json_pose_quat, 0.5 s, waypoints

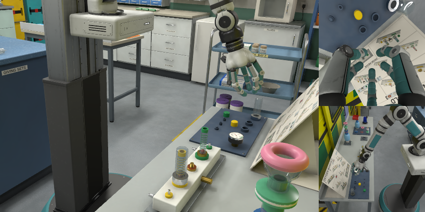R 622 23 170, 42 2 -91, 89 -18 41, 43, tips 0 -30 147, 28 -9 146, 17 24 147, -17 24 147, -28 -9 147. Base. Camera 720 -1065 515, -35 86 -38, 92 39 4
{"arm": {"position": [0.622, 0.023, 0.170], "rotation": [0.132, 0.749, 0.626, 0.171], "gripper": 0.043, "thumb": [0.000, -0.030, 0.147], "index": [0.028, -0.009, 0.146], "middle": [0.017, 0.024, 0.147], "ring": [-0.017, 0.024, 0.147], "little": [-0.028, -0.009, 0.147]}, "base": [0.000, 0.000, 0.000]}

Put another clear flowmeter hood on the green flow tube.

{"arm": {"position": [0.653, 0.175, 0.165], "rotation": [0.001, 0.665, 0.747, -0.002], "thumb": [0.000, -0.029, 0.147], "index": [0.027, -0.009, 0.147], "little": [-0.027, -0.009, 0.147]}}
